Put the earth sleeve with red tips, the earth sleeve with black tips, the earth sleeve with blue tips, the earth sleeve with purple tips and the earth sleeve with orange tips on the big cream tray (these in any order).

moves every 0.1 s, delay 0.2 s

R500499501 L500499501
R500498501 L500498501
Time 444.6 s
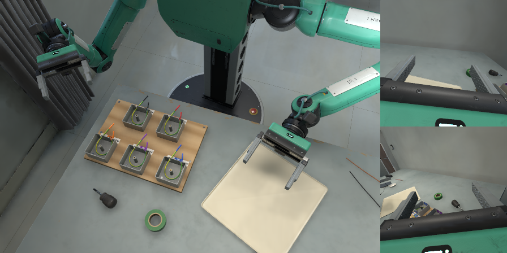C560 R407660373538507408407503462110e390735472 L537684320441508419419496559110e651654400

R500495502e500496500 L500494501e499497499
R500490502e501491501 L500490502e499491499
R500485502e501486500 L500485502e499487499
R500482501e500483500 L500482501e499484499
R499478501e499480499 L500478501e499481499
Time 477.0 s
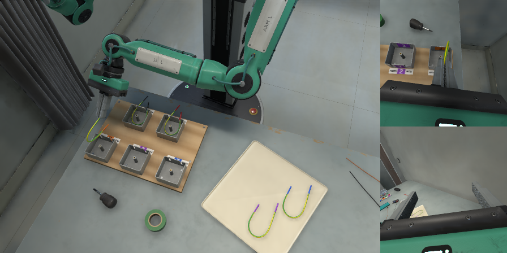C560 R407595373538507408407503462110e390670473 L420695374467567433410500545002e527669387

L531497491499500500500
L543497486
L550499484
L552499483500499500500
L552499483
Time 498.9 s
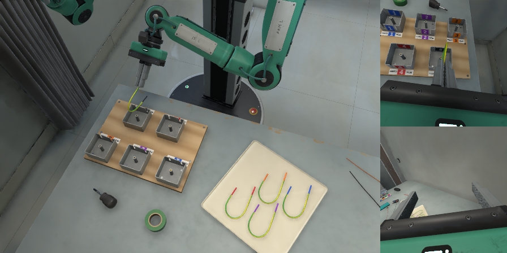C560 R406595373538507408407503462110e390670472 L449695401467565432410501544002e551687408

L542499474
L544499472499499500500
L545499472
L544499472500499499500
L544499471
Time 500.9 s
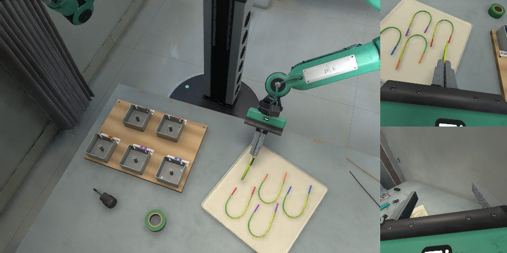C560 R407595373538507408407503462110e390670472 L539716347469566431409501542002e638637395

L515517494
L510512496
L507508498
L503503500
hold
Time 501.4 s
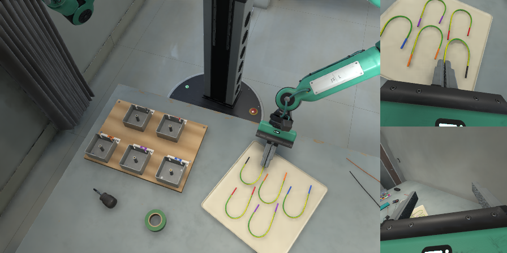C560 R407595373538507408407503462110e390670472 L546725344469566432409500541002e639636396

hold
hold
hold
L499499501
L498499501
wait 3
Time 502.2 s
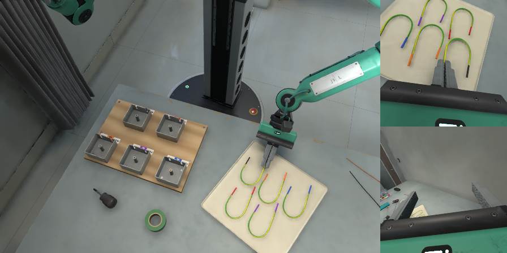C560 R407595373538507408407503462110e390670472 L546726344470566432409500541002e638637396

L500499501500500500514
hold
hold
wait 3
L501487504
L501475506
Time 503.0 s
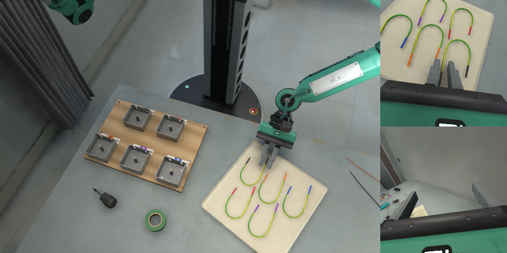C560 R407595373538507408407503462110e390670472 L546726344470566432409500541016e638637396

L502466507
L504460509499500500540
L505456512499500500540
L506455514500500500540
L506461513500500500527
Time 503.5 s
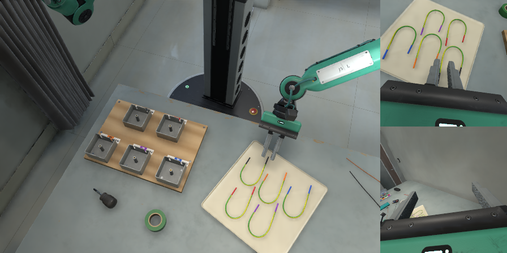C560 R407595373538507408407503462110e390670472 L547709347470566431409500541028e644623395

L504470511
L502483507
hold
hold
hold
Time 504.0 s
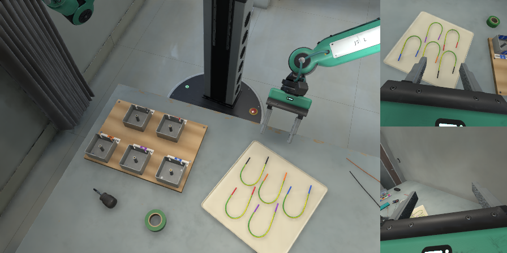C560 R407595373538507408407503462110e390670472 L549694352470566431409500541066e647612395

hold
hold
hold
hold
hold
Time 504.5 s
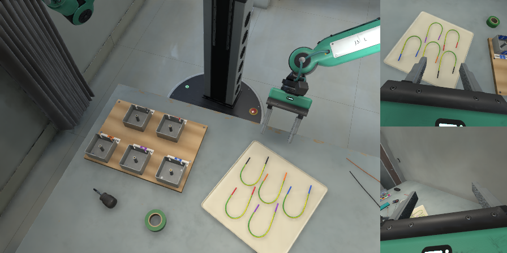C560 R407595373538507408407503462110e390670472 L549694352470566431409500541066e647612395

hold
hold
hold
hold
hold
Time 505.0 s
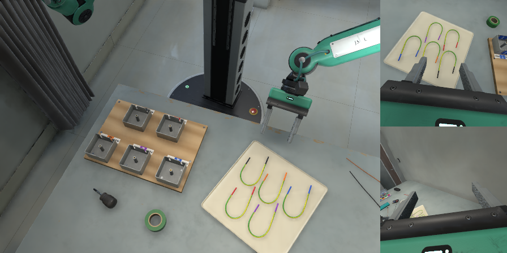C560 R407595373538507408407503462110e390670472 L549694352470566431409500541066e647612395

done
